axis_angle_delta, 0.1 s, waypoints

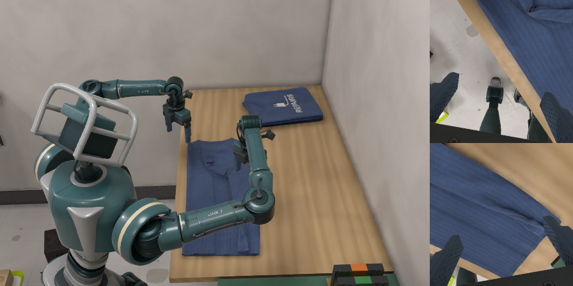R 516 -181 1018, 0 1 -100, -1 -100 -1, 96. L 511 177 1020, -1 0 -100, -1 -100 0, 98. Base. Camera -427 -987 2079, 56 57 -60, 70 -71 -3

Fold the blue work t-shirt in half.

right position: -0.3 -0.4 -0.1; rotation: 0.01 0.01 -1.00 1.7; gripper: 6.5
left position: -0.7 -0.9 0.0; rotation: 0.00 0.00 1.00 1.2; gripper: 6.7
base: 0.0 0.0 0.0
